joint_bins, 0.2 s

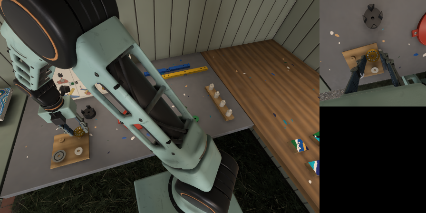R joints -44 35 3 100 -2 45 48, 381 367 64, 0 0 -100, 0 -100 0, 49. Torso joints 370. Base. Camera -9 115 647, 57 -16 -81, -28 -96 0

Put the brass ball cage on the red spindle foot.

140 113 128 143 129 128 116 72 128 128 128 128
